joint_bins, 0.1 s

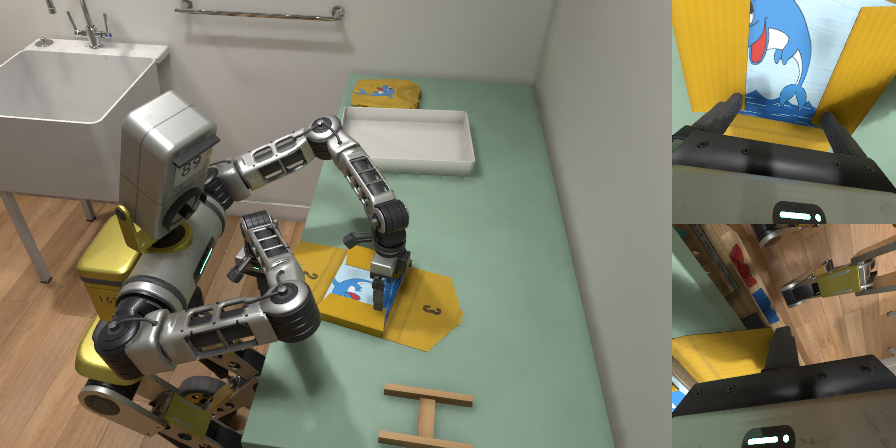R joints 105 -8 -93 115 102 -79 44, 197 89 791, -1 0 -100, -98 21 1, 0. L joints 112 28 -108 89 -71 83 -135, 478 115 833, 1 0 -100, 22 98 0, 110. Torso joints 222. Base. Camera 506 -746 1777, -12 74 -66, 99 16 -1

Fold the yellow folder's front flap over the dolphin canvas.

129 129 130 128 130 127 127 0 128 128 128 128 128 128 128 255 128 128 128 128
